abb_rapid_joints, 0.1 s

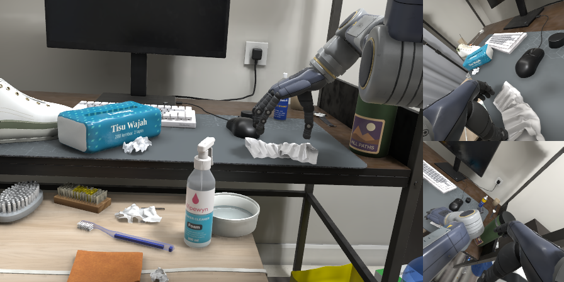R joints -93 36 45 112 -52 -99 21, 357 60 1042, 0 0 -100, 100 0 0, 96, tips 15 -12 123, 21 106 124, 4 106 125, -13 107 122, -28 104 102. L joints -9 9 -4 83 -37 -91 88, 444 248 810, 0 2 -100, -26 -97 -2, 79, tips 15 2 124, 21 -92 125, 4 -93 125, -12 -93 122, -28 -94 107. Torso joints 660. Camera -355 476 1029, 95 -10 -30, -8 -99 7
T_ROB_R: MoveAbsJ [-93.5,35.7,44.9,111.6,-51.8,-99.5,21.3], vmax, fine, tool0;
T_ROB_R: g_MoveTo 96.0;
T_ROB_R: Set_thumb [14.9,-12.0,123.1];
T_ROB_R: Set_index [21.1,105.6,124.2];
T_ROB_R: Set_middle [3.9,106.3,125.3];
T_ROB_R: Set_ring [-12.6,106.7,121.6];
T_ROB_R: Set_little [-28.1,104.3,102.2];
T_ROB_L: MoveAbsJ [-9.3,9.0,-4.1,82.9,-37.5,-90.5,87.7], vmax, fine, tool0;
T_ROB_L: g_MoveTo 79.2;
T_ROB_L: Set_thumb [15.4,1.6,124.3];
T_ROB_L: Set_index [20.9,-92.5,124.9];
T_ROB_L: Set_middle [4.4,-92.6,124.9];
T_ROB_L: Set_ring [-12.5,-93.2,121.6];
T_ROB_L: Set_little [-27.7,-93.8,107.2];
Set_torso [659.6];

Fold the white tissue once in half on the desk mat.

T_ROB_L: MoveAbsJ [-9.3,9.0,-4.1,82.9,-37.4,-90.5,87.5], vmax, fine, tool0;
T_ROB_L: g_MoveTo 76.8;
T_ROB_L: Set_thumb [15.4,-1.0,124.2];
T_ROB_L: Set_index [21.0,-92.5,125.9];
T_ROB_L: Set_middle [4.4,-92.4,124.9];
T_ROB_L: Set_ring [-12.5,-93.0,121.6];
T_ROB_L: Set_little [-28.1,-94.5,107.9];
